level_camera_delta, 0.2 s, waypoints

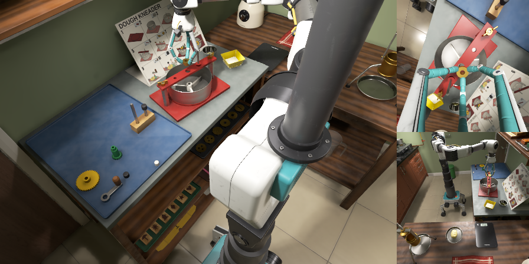R -82 655 911, -3 100 1, -74 -3 67, 24, tips 0 -19 198, 15 9 198, -16 9 198. Base. Camera 1677, -4 78 63, 100 5 0

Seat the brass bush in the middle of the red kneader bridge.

R509509521501500500485t500525491i471478485m530480485 B500500500
